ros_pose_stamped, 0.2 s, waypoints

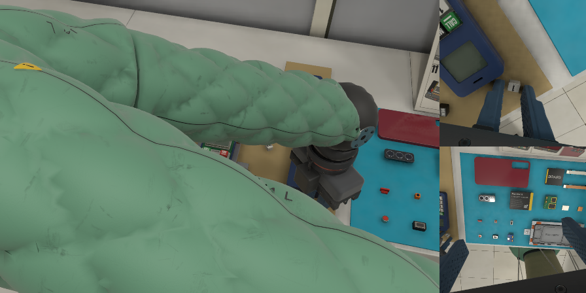R 593 81 1110, 0 0 -100, 0 -100 0, 110. L 492 347 822, 0 0 -100, -91 -42 0, 21. Base. Camera 98 547 1458, 64 -7 -77, -8 -100 2
right_pose: {position: {x: 0.5928, y: 0.0814, z: 1.1099}, orientation: {x: 1.000, y: 0.000, z: -0.001, w: 0.001}}
right_gripper: {position: 0.1100}
left_pose: {position: {x: 0.4919, y: 0.3474, z: 0.8223}, orientation: {x: 0.842, y: -0.539, z: -0.001, w: 0.000}}
left_gripper: {position: 0.0209}
base: {forward: 0.0000, left: 0.0000, turn_left: 0.000}

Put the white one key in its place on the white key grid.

right_pose: {position: {x: 0.5930, y: 0.0817, z: 1.1097}, orientation: {x: 1.000, y: 0.000, z: 0.000, w: 0.001}}
left_pose: {position: {x: 0.4919, y: 0.3474, z: 0.8223}, orientation: {x: 0.840, y: -0.542, z: -0.001, w: 0.000}}
left_gripper: {position: 0.0109}
base: {forward: 0.0001, left: 0.0000, turn_left: 0.000}
